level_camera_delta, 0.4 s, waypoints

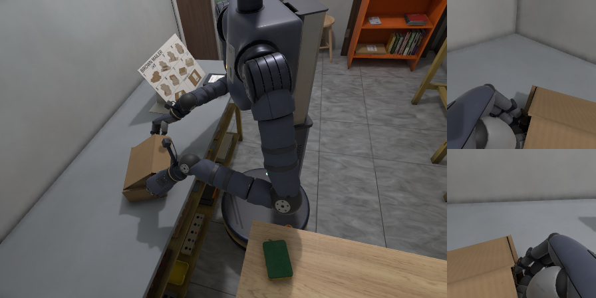R -375 722 744, -31 74 -59, -89 -1 45, 9, tips 18 34 126, 21 66 128, 4 50 124, -13 55 121, -27 51 109. L -349 723 528, -44 74 51, 76 1 65, 7, tips 19 -36 126, 20 -66 128, 4 -51 124, -12 -52 120, -28 -50 109. Base. Camera 1583, -9 73 68, 99 12 0

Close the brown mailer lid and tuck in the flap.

R502501495500497499506t500496500i500504500m500504500r500504500l500504500 L500501505500503499506t500504500i500496500m500496500r500496500l500496500 B500500500
